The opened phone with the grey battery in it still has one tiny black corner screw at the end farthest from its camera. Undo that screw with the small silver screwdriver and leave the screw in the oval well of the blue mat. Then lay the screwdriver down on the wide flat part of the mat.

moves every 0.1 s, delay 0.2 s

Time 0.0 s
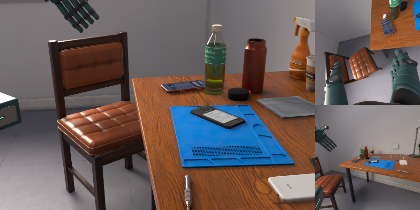C521 R441530542558568545518543411126t500424645i535574647m512574647r488574647l465574647

hold
Ri500503499l500503499
Ri500511495l500511495
Ri500517491l500517491
Ri500521487l500521487
Ri500517489l500517489
Ri500512492l500512492
Ri500508494l500508494
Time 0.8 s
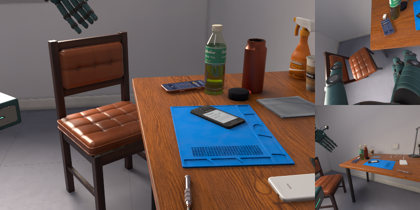C521 R441530542558568545518543411126t500424645i535592637m512574647r488574647l465592637

hold
hold
R502500496499500499500t500504500m500496500r500496500
R506499490497500498500t500507500m500493500r500493500
R513498478494499496500t500510500m500490500r500490500
R520497466490498494500t500511500m500490500r500490500
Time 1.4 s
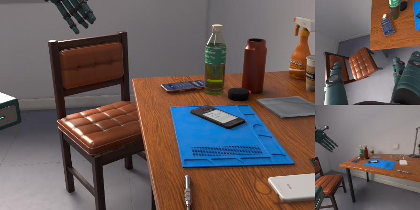C521 R442530542558568544518542411126t500425645i535602629m512573647r488573647l465602629

R525498456488498493500t500510499m500490499r500490499
R527499451486498493500t500508499m500490499r500490499
R526501449485498493500t500506500m500489500r500489500
R526502448484497494500t500506499m500489500r500489500
R527504449483497496500t500507500m500489498r500489498
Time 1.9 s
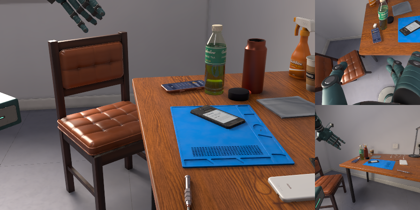C521 R451529525563569535524525406100t500438645i535602629m512557647r488557647l465602629

R530505451483497497500t500508499m500488493r500488493
R534505455484496498500t500509500m500488489r500488489
R538505457485495499500t500510499m500489486r500489486
R542506460485495500500t500510496m500490490r500490490
R543506461485495501500t500511493m500490495r500490495
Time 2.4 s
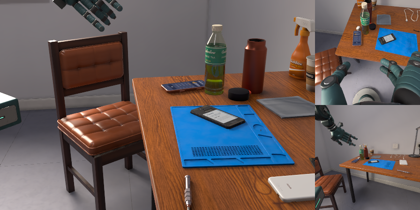C521 R466531500567572519531497405074t500446645i535602629m512538640r488538640l465602629

R543507461485494502500t500511490m500490499r500490499
R541508460485494502500t500510488m500495500r500495500
R538511458486493503500t500510489m500495500r500495500
R536514456487493505500t500509493m500495500r500495500
R533516455487492506500t500508497
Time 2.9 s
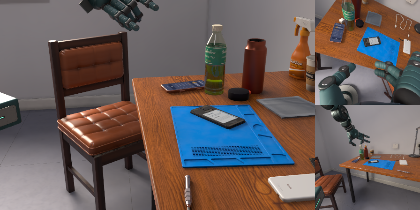C521 R486534479563577507541474413043t500462636i535602629m512524631r488524631l465602629

R531517454488492507500t500507500
R528518453488491507500t500508501
R527519452489491508500t500506500
R524521452490490509500t500506500
R520523451491490510500t500502499m500499499r500499499
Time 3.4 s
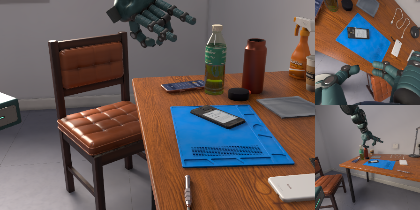C521 R503542456554584498556462427028t500473629i535602629m512519631r488519631l465602629

R516525451491489511500t500504498i500497502m500496498r500496498l500497502
R514526451492488511500t500502500i500500499m500501500r500501500l500500499
R512528450494487512500t500501500i500501499m500501500r500501500l500501499
R509529450495487513500m500502501r500502501
R506532451495485514500
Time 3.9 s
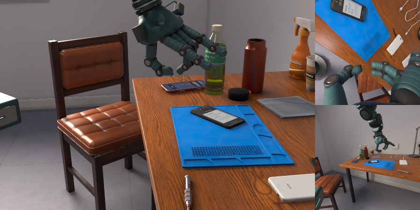C521 R512554432539592493576464445020t500478628i535600631m512517630r488517630l465600631

R503533453496483514500
R500536455499482515500
R498537457500481515500
R497536461501482513500
R498533464502485511500
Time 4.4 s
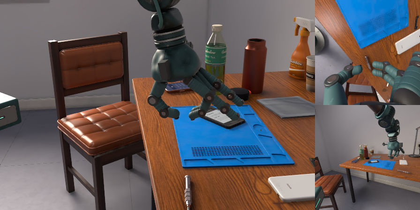C521 R514570407517598495594482471022t500479629i535603629m512519631r488519631l465603629

R500529469502490508500
R504526475501494505500
R506519482500497502500
R505513488
R503506493
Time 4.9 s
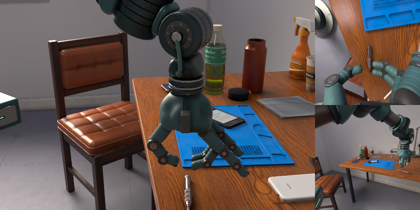C521 R513586391500600500600500493022t500479629i535603629m512519631r488519631l465603629

hold
hold
hold
R500505501
R500510501
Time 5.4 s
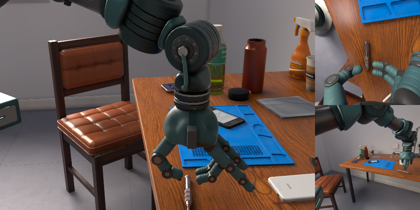C521 R515590387500600500600500494022t500479629i535603629m512519631r488519631l465603629

R501515501
R501515500
R501515500
R500512500
R500509500
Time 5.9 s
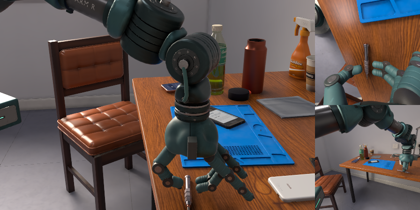C521 R515595388500600500600500494022t500479629i535603629m512519631r488519631l465603629

R500506500
hold
hold
R500500500
hold
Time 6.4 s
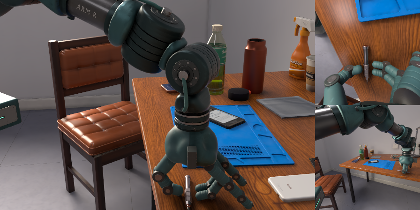C521 R515599388500600500600500494022t500479629i535603629m512519631r488519631l465603629

hold
Rt500504500m500496500r500496500
Rt500506500m500495500r500495500
Rm500495500r500495500
Rm500495500r500495500
Rt500503500m500495500r500495500
Rt500503500m500495500r500495500
Rt500504500m500495500r500495500
Rt500499500m500495500r500499500
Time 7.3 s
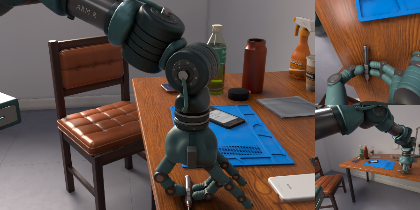C521 R515599388500600500600500494010t500484629i535603629m512512631r488512631l465603629

Rt500501499i500499501m500499499r500499499l500499501
Rt500503497i500496503m500498498r500497498l500496503
Ri500494505l500494505
Rt500504498i500494505m500497499l500494505
Ri500494505r500497499l500494505
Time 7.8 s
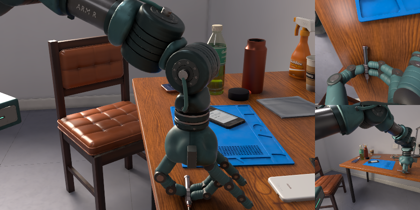C521 R515599388500600500600500494007t500484629i535602630m512509631r488510631l465602630

Ri500494505l500494505
hold
Ri500497502l500497502
R499499500i500499500l500499500
R499496500t500504498m500497498r500497499
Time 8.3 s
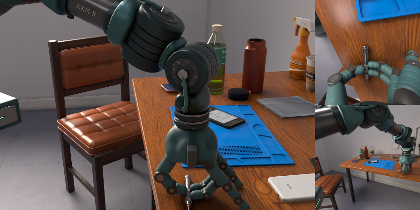C521 R515599388500600500600500494005t500485628i535595635m512508631r488509631l465595635

R499488500t500505498i500495503m500496498l500495503
R500480500500501500500i500493504r500496498l500493504
R501468503498507496500t500506497i500493504m500495497l500493504
R502462508497515491500i500493504r500495498l500493504
R504467513496526483500i500494503l500494503
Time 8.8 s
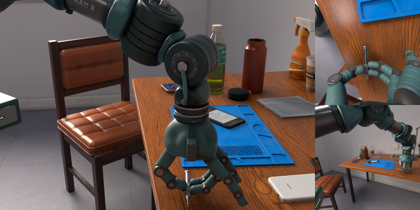C521 R515594388500600500600500493005t500486629i535591638m512509631r488509631l465591638

R505482516497534477500
R505491520500537473500i500495503l500495503
R505493520503537471500
R505494519507536470500i500496502l500496502
R506495519510534469500
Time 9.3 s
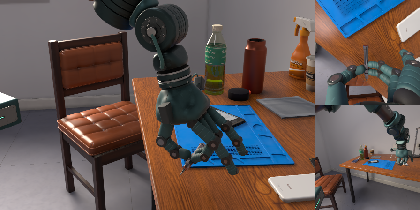C521 R518582394527596489583471452005t500486629i535582642m512508631r488508631l465583642

R506495519514532467500
R506495519517530466500
R507495518520528465500
R508496519522525465500
R506499519525522464500i500499501r500495497l500499501
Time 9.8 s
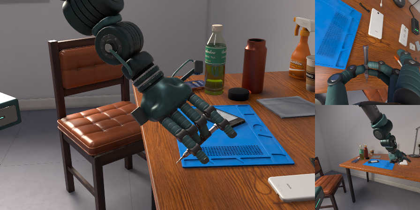C521 R521579403565573478520456412005t500486629i535578644m512508631r488508631l465578644

R504503518525517466500
R500512513519511476500
R497517506510505488500
R496517502
R497513501500500499500
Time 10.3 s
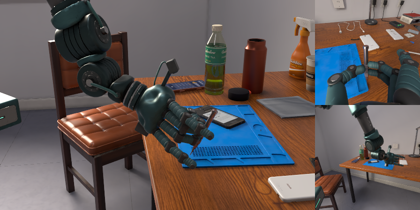C521 R523579412588540474473497404004t500486629i535578645m512508631r488508631l465578645

R498508501
R499505500
R499502500
hold
hold
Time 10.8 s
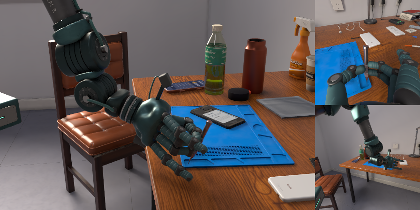C521 R522585412589538474472500404004t500486629i535578645m512508631r488508631l465578645

hold
Ri500506497m500504502l500506497
hold
Ri500506497m500504502l500506497
Ri500506497m500505502l500506497
Ri500506497m500505502l500506497
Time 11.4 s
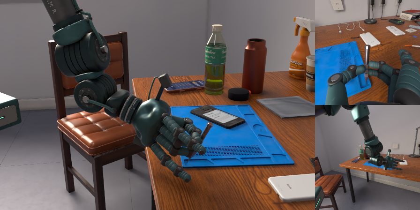C521 R522585412589538474472500404005t500486629i535582643m512511632r488509631l465582643

Rt500505498i500506497m500505502l500506497
Ri500506497m500505502l500506497
Ri500505496m500505502l500505496
hold
hold
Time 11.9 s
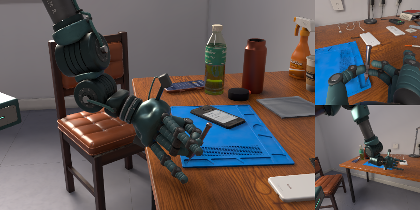C521 R522585412589538474472500404008t500487629i535591638m512518635r488509631l465591638

hold
hold
hold
hold
hold
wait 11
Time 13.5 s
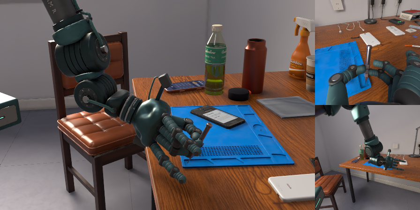C521 R522585412589538474472500404010t500487629i535593636m512521636r488509631l465593636

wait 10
R499500500
R498501500
R497501500
R497501500501500501500
R497500500502500507500
R497499499504500513500
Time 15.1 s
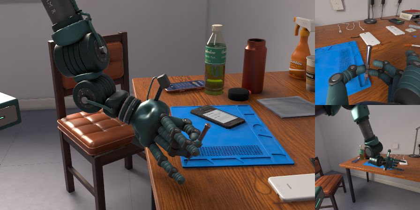C521 R521585412589538474472500404010t500487629i535593636m512521636r488509631l465593636

R497498499505499517500
R497499499505500519500
R497500500505500519500
R497499501505500519500
R497499500506500519500
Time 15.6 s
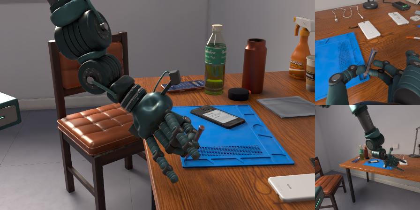C521 R519586412577559477472500404009t500487629i535593636m512521636r488509631l465593636

R498499500505500518500
R498500500503500512500
hold
hold
hold
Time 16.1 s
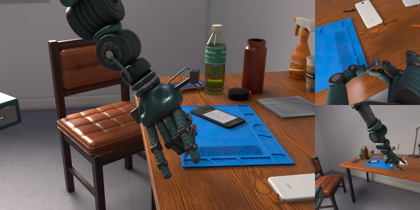C521 R518586412559579483472500404010t500487629i535593636m512521636r488510632l465593636

hold
R500500500
hold
hold
hold
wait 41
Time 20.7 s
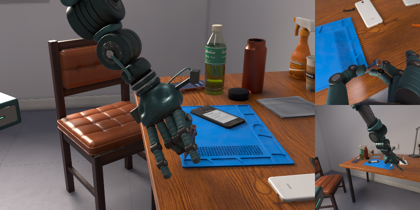C521 R518586412559579483472500404010t500487629i535593636m512521636r488510632l465593636

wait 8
R500500501502500506500t500500499i500509493m500489494r500499499l500509493
R499500502504500512500m500487494
R499499502504500515500i500508494l500508494
R498499502504500515500m500498498
R499500502504500516500t500503498i500500501m500500499r500497498l500500501
R499500502505500516500t500505497i500494505m500499499r500495497l500494505
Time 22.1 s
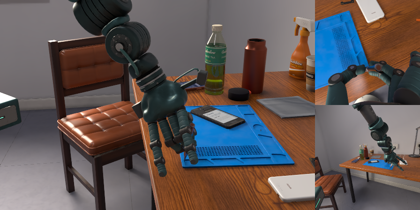C521 R517586413549586486472500404006t500486629i535601630m512511632r488510631l465601630

R499500502505500516500t500506497m500496498r500494497
R498500502504500515500i500492507l500491507
R498501502504500515500t500506497i500495504r500493496l500495504
R498500502504500515500i500496503l500497502
R498501502505500516500
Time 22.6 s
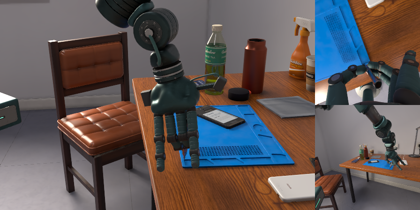C521 R516586414524597493472500404004t500487628i535594637m512508629r488511632l465593637

R498501502504499515500t500504497i500497502r500493496l500499500
R499501501503500510500t500502498m500502500r500495497l500498501
R500500501t500503498m500501500r500494497l500496502
Rt500502499i500501499m500502501r500495498l500496502
Ri500502498l500498501
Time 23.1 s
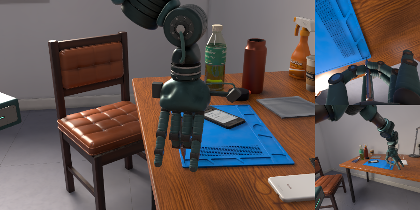C521 R515586415500600500472500404003t500487628i535589640m512507629r488511632l465589640

Rl500498501
Ri500504497l500506496
Ri500506496
Ri500506496l500506496
Ri500506496l500506496
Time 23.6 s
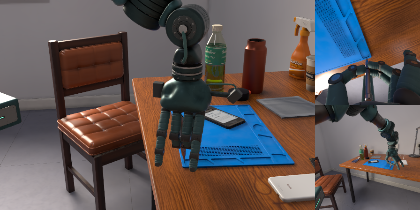C521 R515586415500600500472500404004t500487628i535590638m512509630r488510632l465586641

Rl500506496
Rl500506496
Ri500502498l500506496
hold
hold
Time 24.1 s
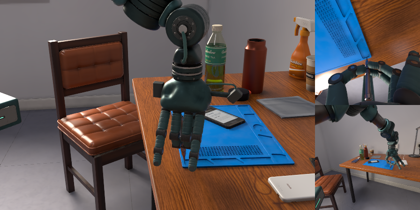C521 R515586415500600500472500404004t500487628i535598633m512509630r488510632l465595635

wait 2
R500501500
R501501499
R502501497
R503501496
R503501497
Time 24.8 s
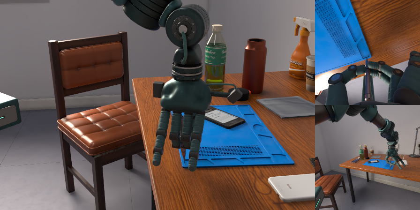C521 R515586415500600500472500404004t500487628i535600632m512509630r488510632l465600632

hold
R501501499
hold
hold
hold
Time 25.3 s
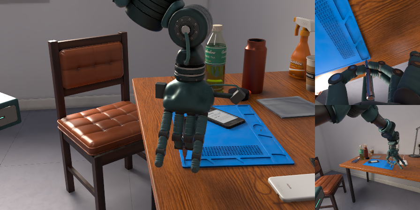C521 R516586414500600500472500404004t500487628i535600632m512509630r488510632l465600632

R500497500
R501493501
R503485507499504497500
R506481516498510494500
R511483528497518489500
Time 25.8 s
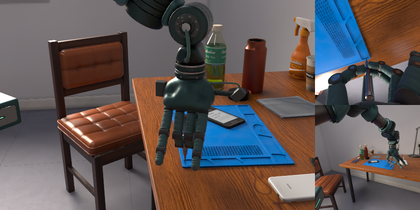C521 R516585414500600500472500404004t500487629i535600632m512509630r488510632l465600632

R515490538497524486500
R518494544499528484500
R519495545500529485500
R522497543503529491500
R526498542506528497500
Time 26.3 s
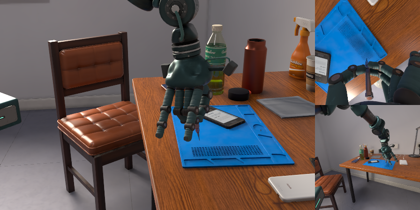C521 R523579430520598493439506421004t500487629i535600632m512509630r488510632l465600632

R529500539508527503500
R530501537508525508500
R527503532508522510500
R523503527506519509500
R519504522505516507500
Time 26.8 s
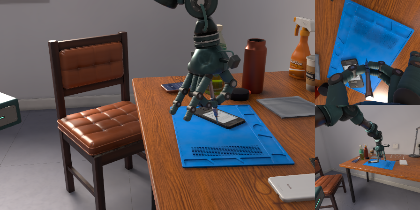C521 R537578450514599494410510457004t500487629i535600632m512509630r488510632l465600632

R514508517504511506500
R509510510502507504500
R505509505
R502506502
R500503499501500500500
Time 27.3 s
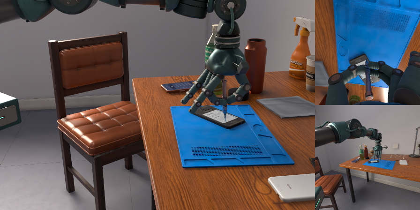C521 R544581460503600498402502478004t500487629i535600632m512509630r488510632l465600632

hold
hold
hold
R501501500500500499500
R502502500500499499500
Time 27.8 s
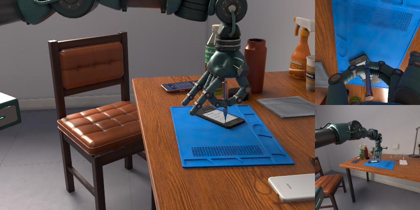C521 R544583460503600499402502479004t500487629i535600632m512509630r488510632l465600632

R502503500
R501503500
R500503500
R500504500
hold
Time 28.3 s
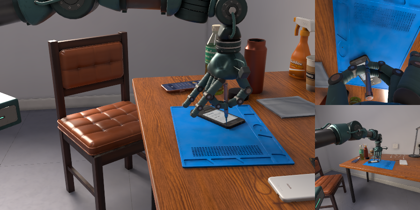C521 R545584460504600499403503478004t500487629i535600632m512509630r488510632l465600632

hold
hold
R500501500499489500500
R500501501498478500500
R501501501498466500500
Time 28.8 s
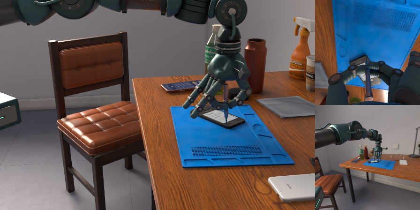C521 R545584459504600499403503477004t500487629i535600632m512509630r488510632l465600632

R502501501497458500500
R502501500497454500500
R502501502496452500500
R502501501496452500500
R502501503496451500500
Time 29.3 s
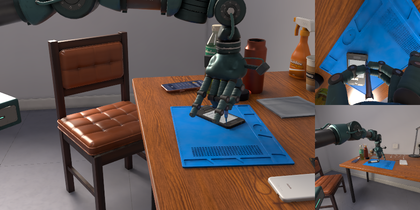C521 R545584460505600498437501423004t500487629i535600632m512509630r488510632l465600632

R502501502496450501500
R501501503496450501500
R501501503497449501500
R500500503497449501500
R500500503497449501500
